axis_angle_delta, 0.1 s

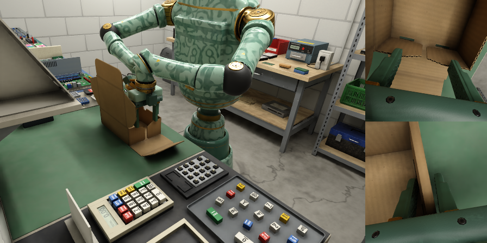R 461 -114 23, 56 -17 -81, 1 -98 21, 26. L 452 100 78, 0 -2 -100, -100 -1 0, 69. Base. Camera 889 765 504, -60 -65 -47, -75 66 5

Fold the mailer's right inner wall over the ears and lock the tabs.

right position: -0.8 0.3 1.5; rotation: 0.38 0.90 -0.20 11.1; gripper: 2.5
left position: -0.4 0.9 0.4; rotation: 0.07 0.15 0.99 3.3; gripper: 7.1
base: 0.0 0.0 0.0
